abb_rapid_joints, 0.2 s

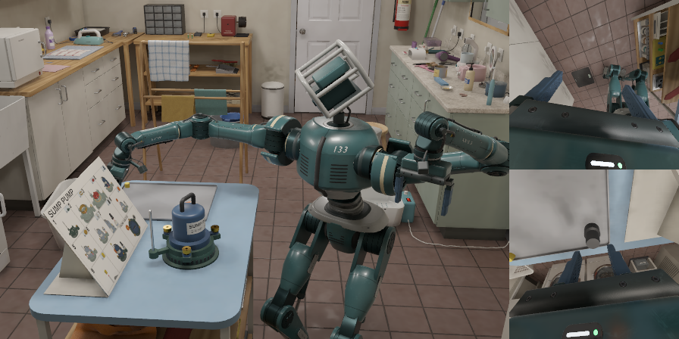R joints 102 79 -104 63 -97 76 39, 445 -679 86, 16 -22 -96, 81 59 0, 48. L joints 168 70 -135 102 119 -115 29, 331 402 319, 0 0 -100, 0 -100 0, 110. Torso joints 324. Base. Camera 1560 784 924, -74 -55 -39, -59 80 0
T_ROB_R: MoveAbsJ [101.5,78.7,-103.6,62.6,-96.6,76.5,38.8], vmax, fine, tool0;
T_ROB_R: g_MoveTo 47.6;
T_ROB_L: MoveAbsJ [168.3,70.1,-135.4,102.4,118.7,-114.9,28.7], vmax, fine, tool0;
T_ROB_L: g_MoveTo 110.0;
Set_torso [324.2];
Set_base [0.0,0.0,0.0];

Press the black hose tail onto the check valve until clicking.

T_ROB_R: MoveAbsJ [99.4,78.8,-104.1,62.8,-95.9,74.0,38.9], vmax, fine, tool0;
